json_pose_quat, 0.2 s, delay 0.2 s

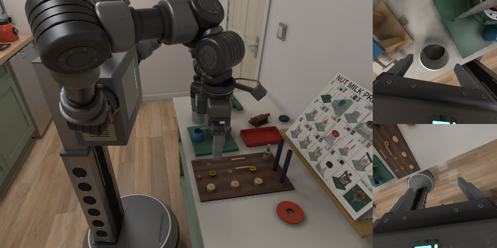R 422 -387 399, 0 0 -100, 0 -100 0, 110. L 404 292 108, 0 -1 -100, -58 -81 0, 103. Base. Camera 370 -865 768, -3 83 -56, 100 2 -2
{"right": {"position": [0.422, -0.387, 0.399], "rotation": [0.000, 1.000, 0.000, 0.000], "gripper": 0.110}, "left": {"position": [0.404, 0.292, 0.108], "rotation": [0.003, 0.952, -0.306, 0.002], "gripper": 0.103}, "base": [0.000, 0.000, 0.000]}

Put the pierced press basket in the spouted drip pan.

{"right": {"position": [0.422, -0.388, 0.398]}, "left": {"position": [0.403, 0.294, 0.106], "rotation": [0.002, 0.953, -0.302, 0.002]}}
